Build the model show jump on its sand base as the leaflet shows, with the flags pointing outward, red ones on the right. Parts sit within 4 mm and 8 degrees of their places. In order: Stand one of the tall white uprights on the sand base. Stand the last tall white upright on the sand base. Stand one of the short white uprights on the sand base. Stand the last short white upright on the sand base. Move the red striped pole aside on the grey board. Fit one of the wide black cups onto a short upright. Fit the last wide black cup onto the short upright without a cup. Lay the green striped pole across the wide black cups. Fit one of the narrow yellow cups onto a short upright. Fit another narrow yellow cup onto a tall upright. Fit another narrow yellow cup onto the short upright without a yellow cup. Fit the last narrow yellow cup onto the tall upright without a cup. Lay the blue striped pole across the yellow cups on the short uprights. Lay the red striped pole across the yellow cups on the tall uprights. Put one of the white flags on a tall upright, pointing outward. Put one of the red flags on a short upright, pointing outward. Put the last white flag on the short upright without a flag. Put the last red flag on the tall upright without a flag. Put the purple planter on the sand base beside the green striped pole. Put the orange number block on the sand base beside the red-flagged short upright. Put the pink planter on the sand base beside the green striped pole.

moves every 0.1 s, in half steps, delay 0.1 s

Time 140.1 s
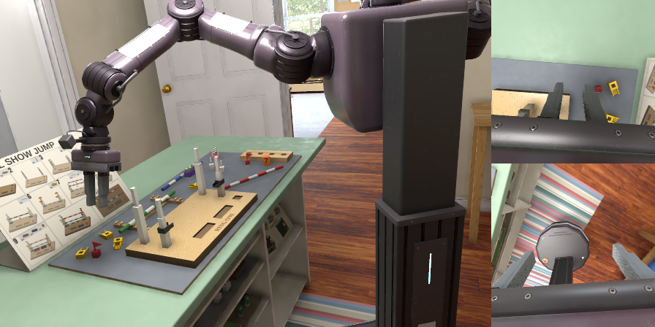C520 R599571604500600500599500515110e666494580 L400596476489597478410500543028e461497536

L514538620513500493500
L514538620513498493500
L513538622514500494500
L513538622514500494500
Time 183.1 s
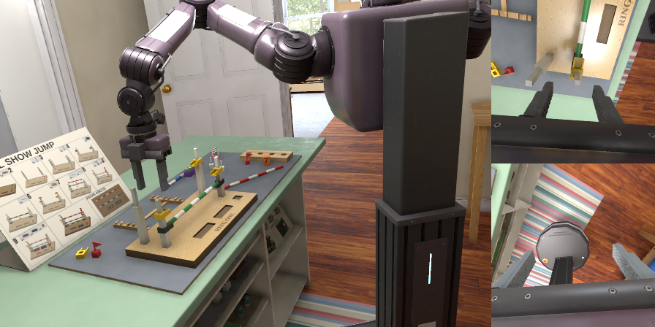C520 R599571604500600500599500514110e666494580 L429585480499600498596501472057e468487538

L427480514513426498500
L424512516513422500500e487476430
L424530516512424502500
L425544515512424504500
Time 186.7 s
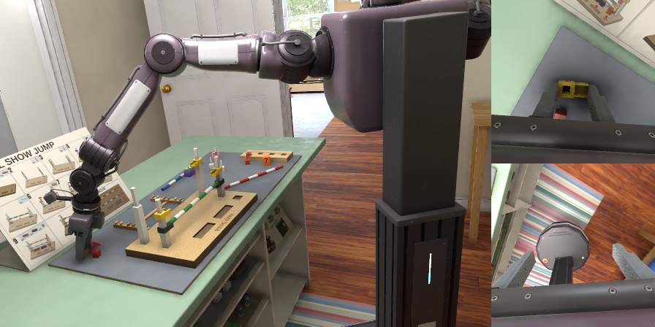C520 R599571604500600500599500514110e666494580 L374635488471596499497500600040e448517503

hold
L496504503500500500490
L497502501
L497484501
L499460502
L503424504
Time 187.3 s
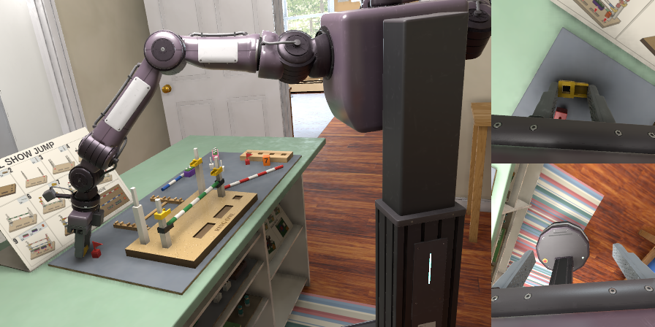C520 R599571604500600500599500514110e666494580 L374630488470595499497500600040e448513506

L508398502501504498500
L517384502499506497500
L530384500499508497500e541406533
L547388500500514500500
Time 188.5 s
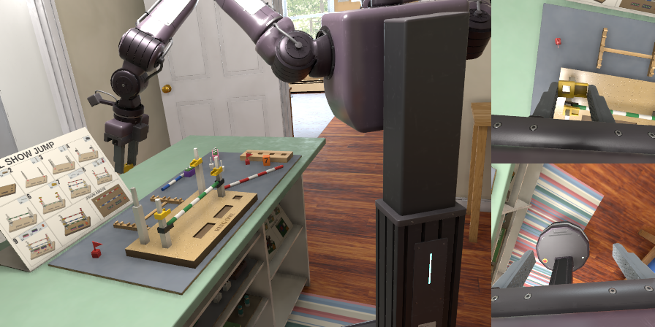C520 R599571604500600500599500514110e666494580 L420578486472595511540501592040e476473529

L519542503
L499540502
L497522501
L499510502
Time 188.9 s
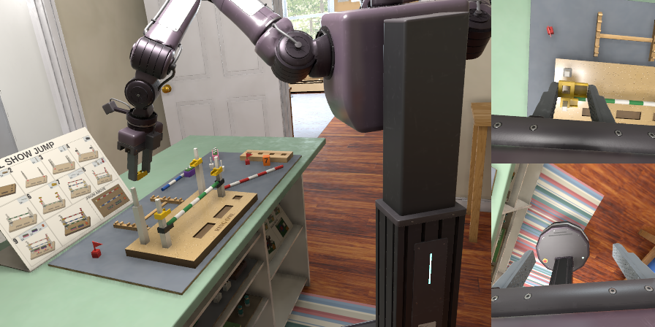C520 R599571604500600500599500515110e666494580 L422584486473595513543500590040e474475528

hold
hold
hold
hold
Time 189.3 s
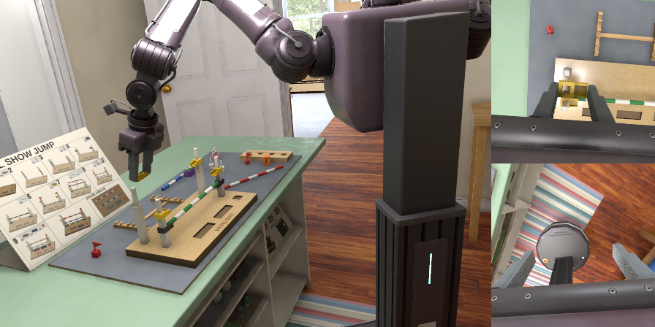C520 R599571604500600500599500514110e666494580 L423584486473595513543500590040e474475528

hold
L488508505
L479514509
L475516509
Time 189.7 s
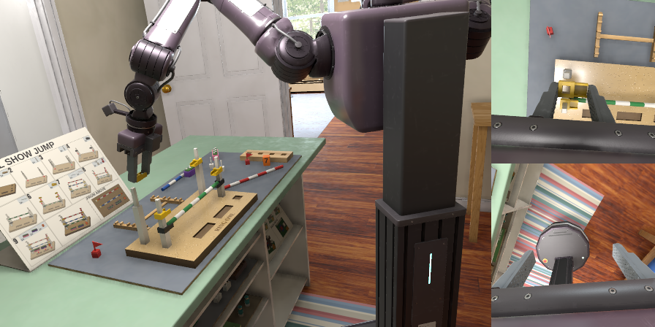C520 R599571604500600500599500514110e666494580 L421586487473595513543500590040e473475528

L475516509
L483514507
L494514503
L499514502
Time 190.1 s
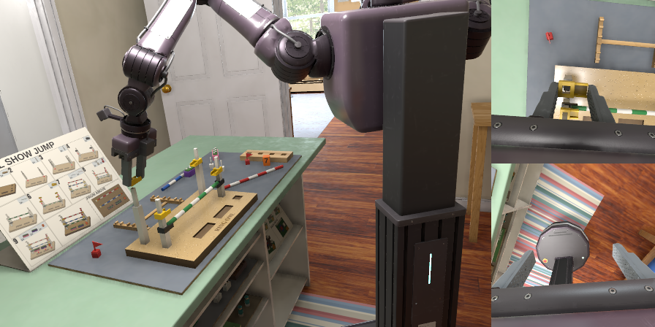C520 R599571604500600500599500514110e666494580 L418588488473595513543500591040e471477527

L497512501
L497510501
L497510501
L497510501
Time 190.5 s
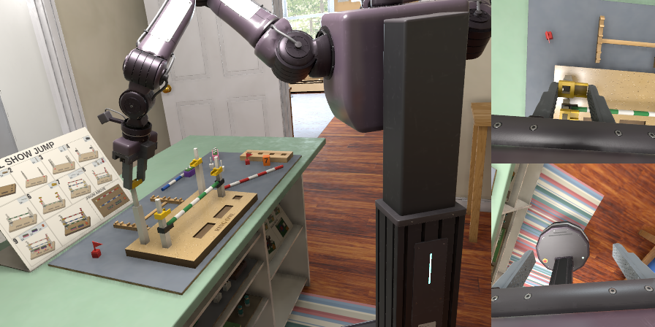C520 R599571604500600500599500514110e666494580 L418590488473595513543500590040e470478527

L496510503
L499510502
L497510501
hold
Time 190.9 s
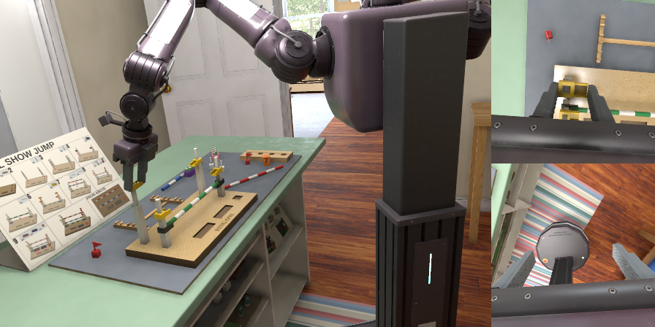C520 R599571604500600500599500514110e666494580 L418591488473595513543500590040e469478526

hold
hold
L498522504
L498542504
L497550501
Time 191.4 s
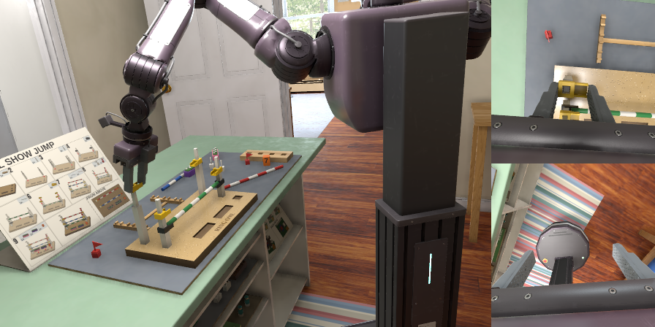C520 R599571604500600500599500514110e666494580 L418594488473595513543500590040e467480525

L497546501
L499534502
L498520504
L499510502
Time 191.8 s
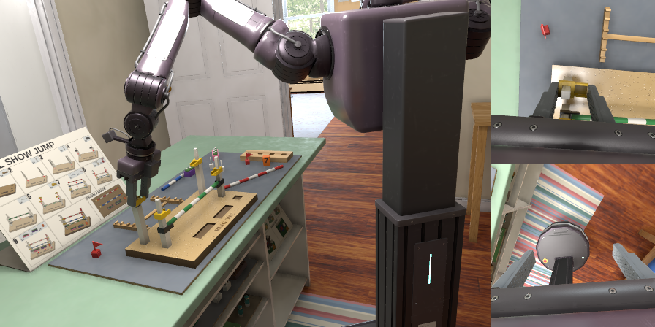C520 R599571604500600500599500514110e666494580 L418602488473595513543500590040e464484524

hold
L497506501
hold
L496506503498500499513
hold
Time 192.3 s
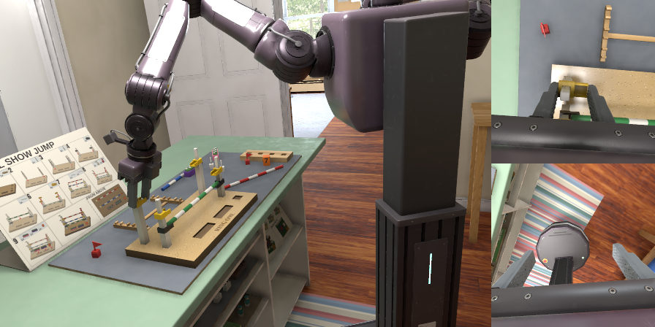C520 R599571604500600500599500514110e666494580 L418602488473595513543500590040e464484524

hold
hold
hold
hold
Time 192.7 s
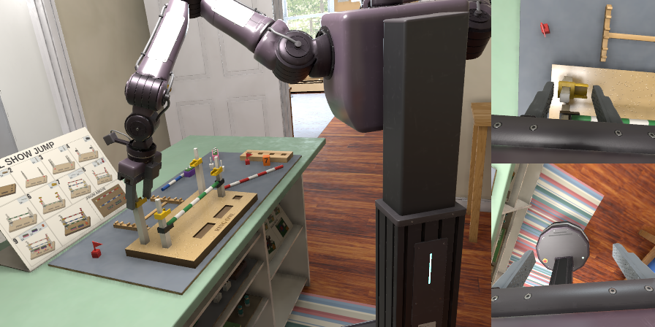C520 R599571604500600500599500514110e666494580 L418603488473596512543500590053e464484524

L497486501e513484498
L496466503501500498500
L498448504
L499436502
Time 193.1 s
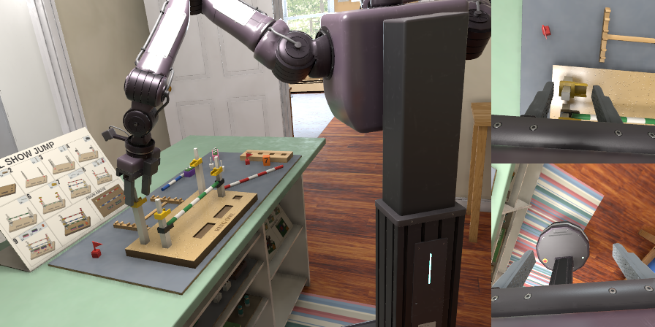C520 R599571604500600500599500514110e666494580 L418597488474596513543500590053e468480525

L497430501
L496432507500502500474
L497442532499512497500
L497458562498524495500
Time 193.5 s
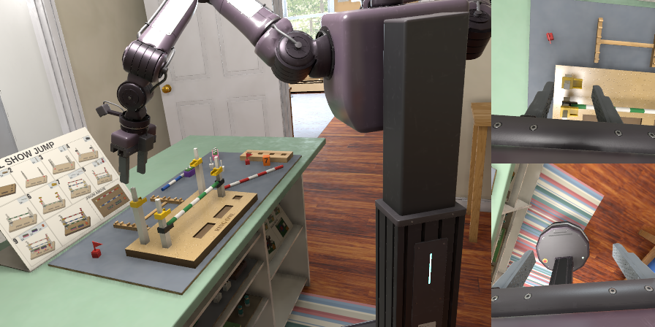C520 R599571604500600500599500514110e666494580 L418581490474596513544500590053e476474530

L497494591497536494500
L498526612495542493500e522504541
L497540618493546492500e516512542
L497542618492548494500e515516544
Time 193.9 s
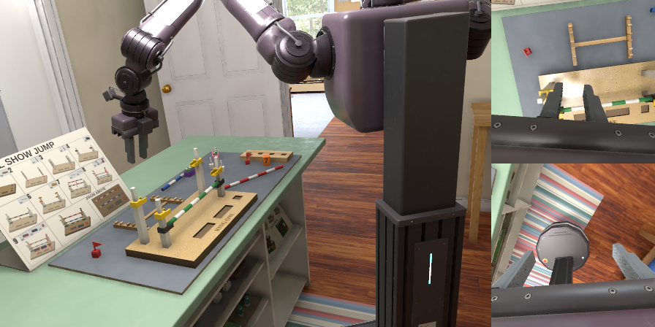C520 R599571604500600500599500514110e666494580 L418581510483597516567500574027e480475539

L500542617494548495500
L500540617494546495500
L500540617493546496500
L498540616493546496500
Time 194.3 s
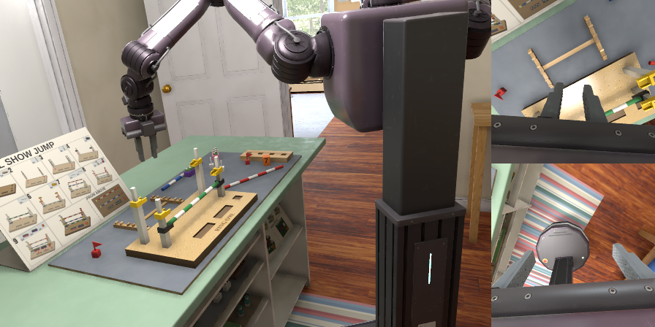C520 R599571604500600500599500515110e666494580 L418589536493599515589500545027e481482548

L495540617492546498500
L496540615492548498500
L498540616492548498500e506536532
L498540616491546500500e503540529
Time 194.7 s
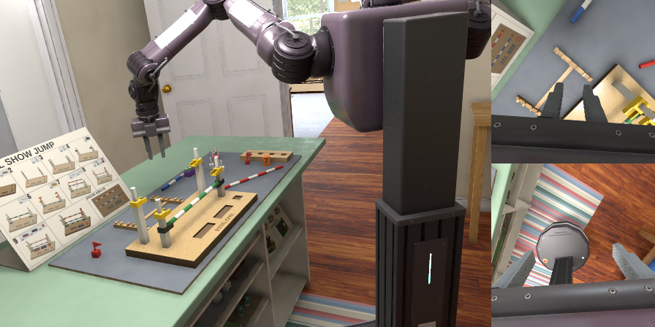C520 R599571604500600500599500515110e666494580 L418598561499600509599500510027e482491556

L496540615493546501500
L494542614493546501500
L493546612492544503500
L496552602494540503500
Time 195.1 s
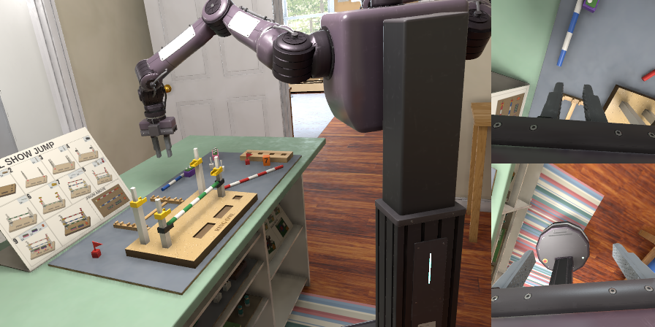C520 R599571604500600500599500514110e666494580 L417606587501600502597500475027e479505562

L495564570496528503500
L495576536499514502500e491572509
L495570513500506500500e495562506
L497554505e499544506
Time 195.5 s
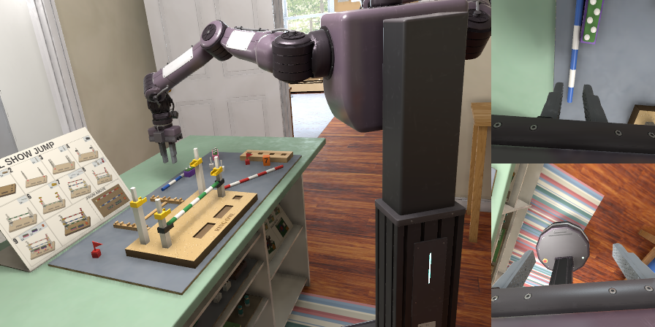C520 R599571604500600500599500514110e666494580 L417618599500600499591500459027e476518563

L496532503e503522504
L496514503e506508505
L496506503e506498505
Le506494505
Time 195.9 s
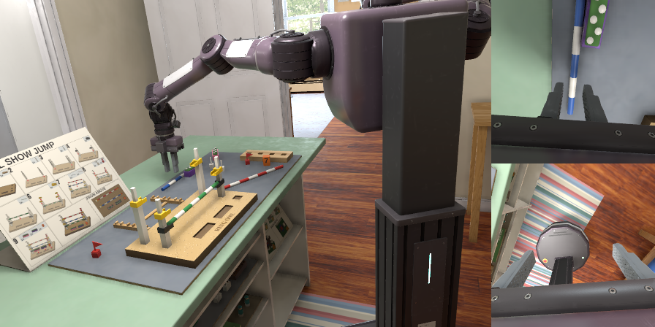C520 R599571604500600500599500515110e666494580 L417625599500600499591500458027e475526563

hold
hold
hold
hold
L496520503e503510504
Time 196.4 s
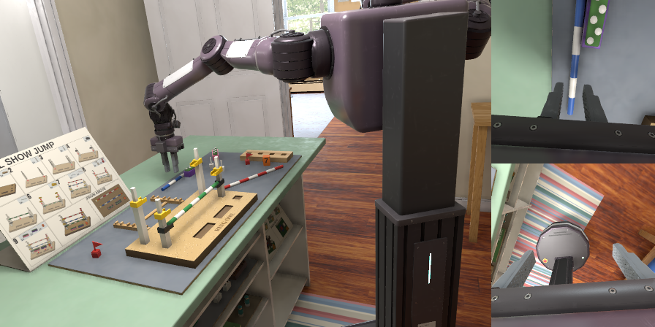C520 R599571604500600500599500514110e666494580 L417625599500600500591500458027e475526563

L496534503e503528499
L497544501e500536500
L496546503e501536494
L498538504
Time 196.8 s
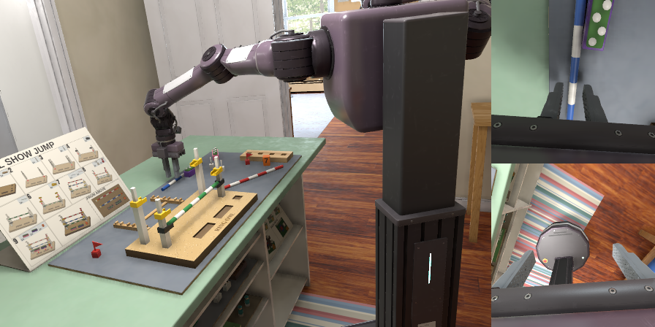C520 R599571604500600500599500514110e666494580 L417633599500600499591500458027e474534561

L498526504
L496514503
hold
hold
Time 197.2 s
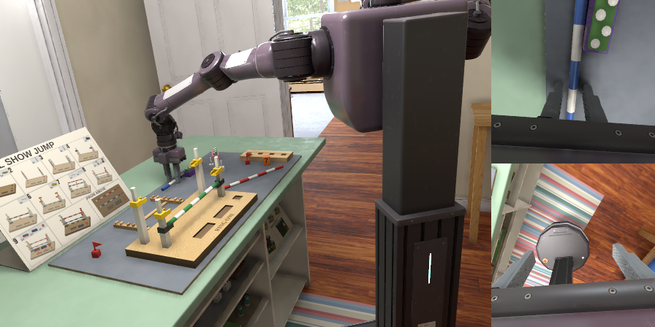C520 R599571604500600500599500514110e666494580 L417635599500600500591500458027e473537560

L495506504500500500480
hold
hold
hold
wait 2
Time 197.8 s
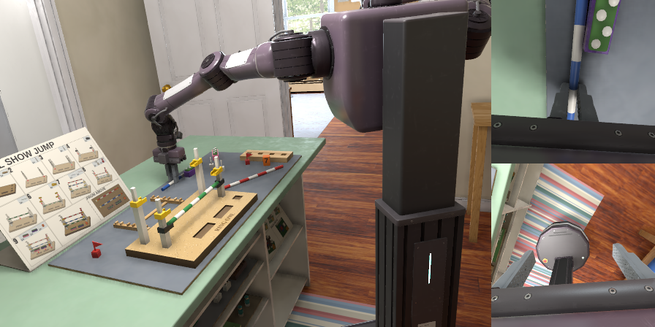C520 R599571604500600500599500514110e666494580 L417635599500600500591500458011e473537560

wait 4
L495506504
hold
L496506503
hold
hold
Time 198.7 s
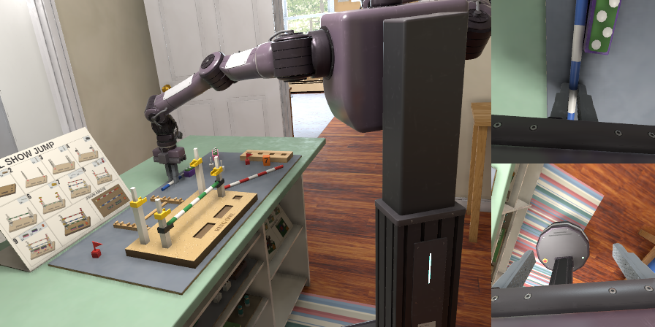C520 R599571604500600500599500514110e666494580 L417635599500600500591500458011e473537560

L496488503
L496466503
L498442504
L499426502
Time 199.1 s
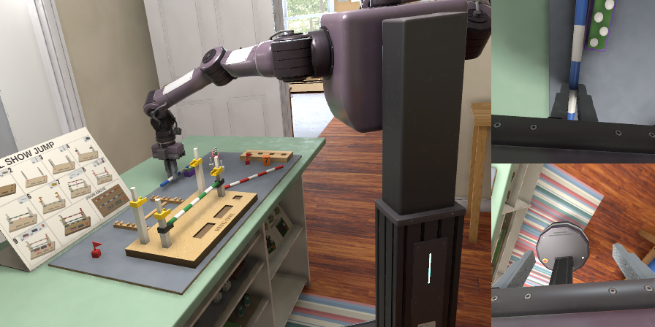C520 R599571604500600500599500514110e666494580 L417628599500600500591500458011e475531563

L500408491
L504396475
L509398453
L514408430e553414514
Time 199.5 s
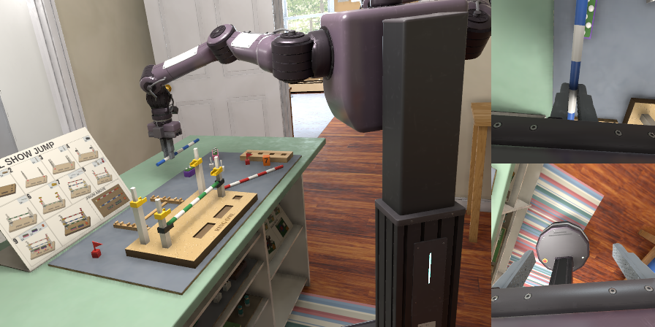C520 R599571604500600500599500514110e666494580 L418608595499600500591501458011e481519566

L520430411e554420508
L523452395e551440506
L525472384e541448499
L526484381e532460499
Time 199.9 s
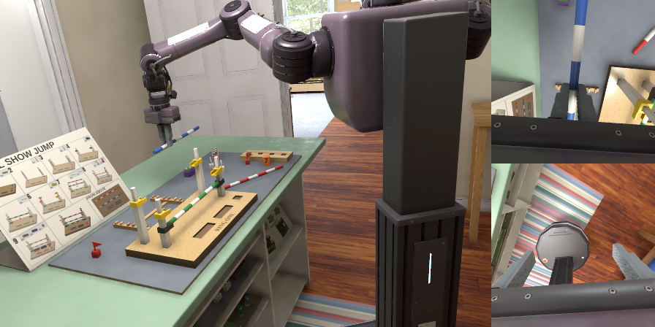C520 R599571604500600500599500514110e666494580 L424592571499600501591501458011e493500568

L527490379e524480501
L526492381e516484499
L527492379e505470487
L526492381e495470484
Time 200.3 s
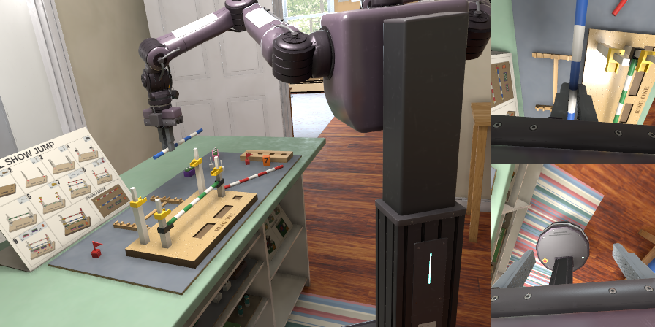C520 R599571604500600500599500514110e666494580 L430589544499600500591501458011e495495567

L527492379
L527492379
L526490382e472486476
L525492384e466470462
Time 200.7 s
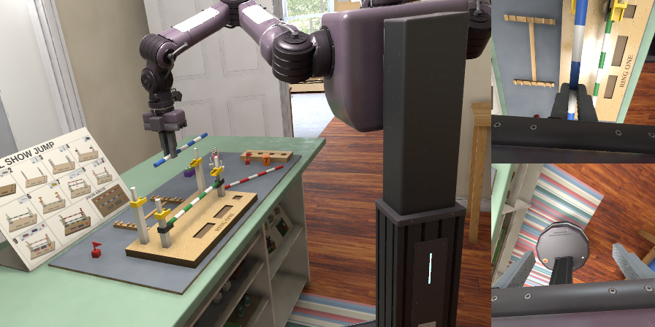C520 R599571604500600500599500514110e666494580 L437586518499600500591501458011e490492563

L525504391e457482462
L521520409e454504471
L511536449e465514481
L501542485
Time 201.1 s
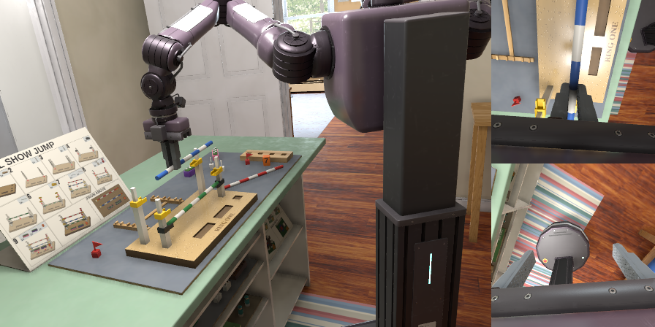C520 R599571604500600500599500514110e666494580 L442589499500600500591500458011e480492555

L497532501
L496518503
L498510504
L497506501
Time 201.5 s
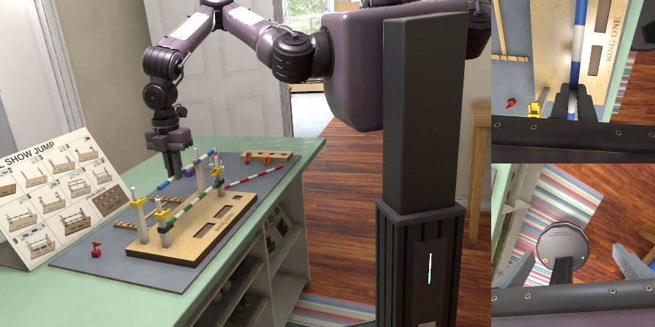C520 R599571604500600500599500514110e666494580 L442593499500600499591500458011e478494555

L497504501
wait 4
L497502501
hold
hold
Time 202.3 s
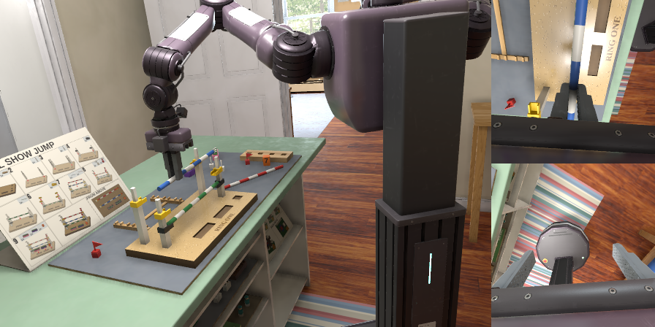C520 R599571604500600500599500515110e666494580 L442593498500600500591500458011e478494555

hold
L497514501
L497528501
L497534501
L497534501
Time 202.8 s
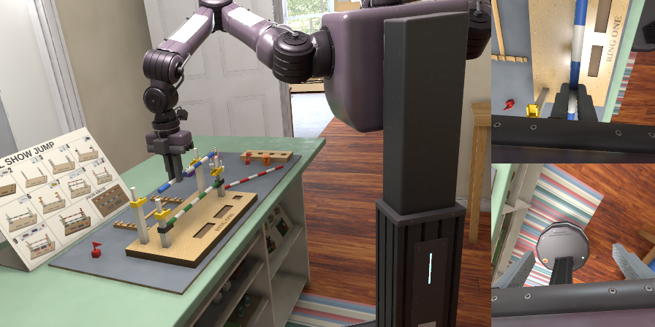C520 R599571604500600500599500514110e666494580 L442597498500600500591500458011e476496555

L497534501
L497534501
L499532502
L499530502
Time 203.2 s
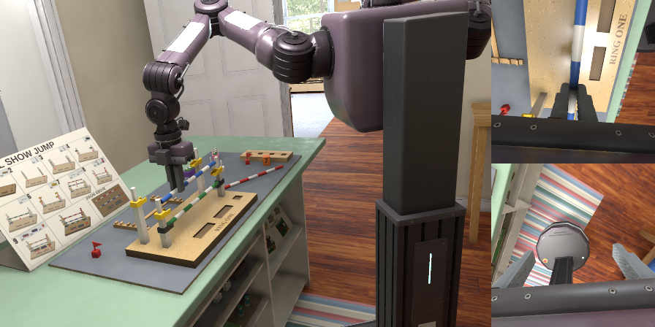C520 R599571604500600500599500514110e666494580 L442603498500600500591500458011e474498554

L497524501
L497518501
L498514504
L498512504
